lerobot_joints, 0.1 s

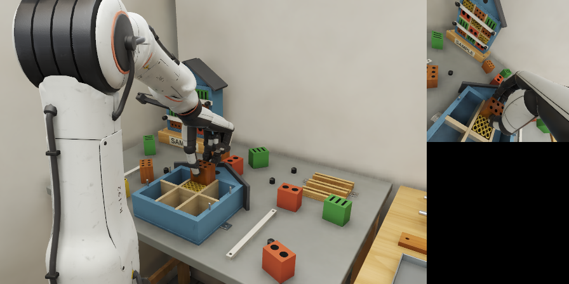R joints -39 1 114 -39 41 36, 519 322 934, -1 0 -100, 98 21 -1, 35, tips 21 36 177, 34 92 178, 9 92 178, -14 61 79, -31 59 72. Torso joints 392. Base. Camera -73 -354 1384, 63 67 -39, 73 -69 -2
{"j1.pos": -39.3, "j2.pos": 0.8, "j3.pos": 114.3, "j4.pos": -38.9, "j5.pos": 40.7, "j6.pos": 36.0, "grip.pos": 26, "thumb_x.pos": 21.4, "thumb_y.pos": 35.9, "thumb_z.pos": 176.7, "index_x.pos": 33.8, "index_y.pos": 92.3, "index_z.pos": 177.9, "middle_x.pos": 9.0, "middle_y.pos": 91.9, "middle_z.pos": 178.0, "ring_x.pos": -14.2, "ring_y.pos": 60.9, "ring_z.pos": 79.3, "little_x.pos": -30.9, "little_y.pos": 58.9, "little_z.pos": 72.1, "t1.pos": 392.3, "forward.pos": 0.0, "left.pos": 0.0, "turn_left.pos": 0.0}

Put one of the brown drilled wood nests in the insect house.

{"j1.pos": -39.3, "j2.pos": 1.0, "j3.pos": 114.8, "j4.pos": -39.3, "j5.pos": 39.9, "j6.pos": 36.9, "grip.pos": 15, "thumb_x.pos": 22.4, "thumb_y.pos": 52.1, "thumb_z.pos": 173.4, "index_x.pos": 32.8, "index_y.pos": 84.6, "index_z.pos": 176.0, "middle_x.pos": 8.1, "middle_y.pos": 83.3, "middle_z.pos": 175.2, "ring_x.pos": -14.4, "ring_y.pos": 61.3, "ring_z.pos": 78.6, "little_x.pos": -30.2, "little_y.pos": 58.5, "little_z.pos": 72.8, "t1.pos": 392.4, "forward.pos": -0.2, "left.pos": -0.1, "turn_left.pos": 0.0}
